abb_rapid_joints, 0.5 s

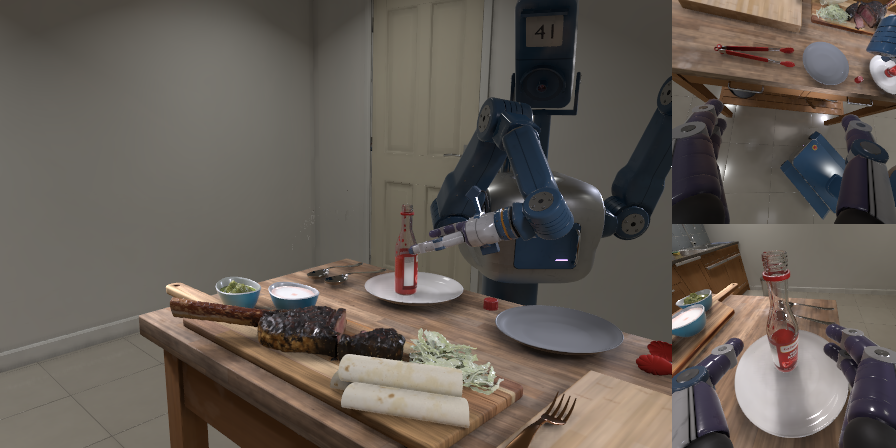R joints 149 -12 91 136 102 43, 456 -342 115, -47 -81 -35, -86 51 -2, 91, tips 0 -55 145, 12 53 147, -12 54 147. L joints 172 14 81 23 -67 39, 579 196 247, 39 -54 -75, -69 -71 14, 126, tips 0 75 145, 12 -74 147, -12 -74 147. Torso joints 554. Camera 1523 -513 384, -98 -1 -21, -1 100 0
T_ROB_R: MoveAbsJ [148.8,-12.1,90.7,136.0,101.7,43.2], vmax, fine, tool0;
T_ROB_R: g_MoveTo 91.1;
T_ROB_R: Set_thumb [0.0,-54.7,145.2];
T_ROB_R: Set_index [11.5,53.5,146.8];
T_ROB_R: Set_middle [-11.5,53.5,146.6];
T_ROB_L: MoveAbsJ [171.8,13.9,81.2,22.8,-67.5,38.9], vmax, fine, tool0;
T_ROB_L: g_MoveTo 126.1;
T_ROB_L: Set_thumb [0.0,75.1,145.4];
T_ROB_L: Set_index [11.5,-74.1,146.5];
T_ROB_L: Set_middle [-11.5,-74.1,146.5];
Set_torso [553.5];

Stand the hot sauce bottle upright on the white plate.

T_ROB_R: MoveAbsJ [151.2,-13.7,79.2,134.5,111.4,33.1], vmax, fine, tool0;
T_ROB_R: g_MoveTo 91.8;
T_ROB_R: Set_thumb [0.0,-55.1,145.1];
T_ROB_R: Set_index [11.5,53.9,146.7];
T_ROB_R: Set_middle [-11.5,53.9,146.6];
T_ROB_L: MoveAbsJ [171.7,13.9,81.2,22.8,-67.5,38.9], vmax, fine, tool0;
